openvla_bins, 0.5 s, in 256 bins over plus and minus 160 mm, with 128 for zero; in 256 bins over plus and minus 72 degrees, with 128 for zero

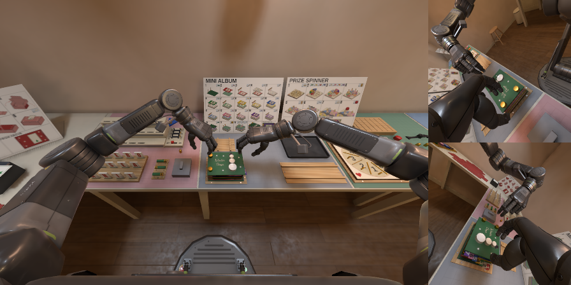R 133 38 572, -26 62 74, -96 -27 -11, 41, tips 15 19 124, 24 75 125, 6 76 125, -10 40 66, -21 39 60. L -50 26 584, 0 66 75, -95 -24 21, 50, tips 15 -14 124, 24 -80 125, 7 -80 125, -10 -40 66, -22 -39 59. Base. Head 0 47. Camera 601, 0 -66 -75

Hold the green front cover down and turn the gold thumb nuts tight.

197 136 79 122 166 142 159 128 126 128 128 130 128 128 130 128 128 128 128 128 128 128 75 140 86 128 92 88 159 128 128 128 128 128 128 128 128 128 128 128 128 128 128 128 128 128 128 128 128
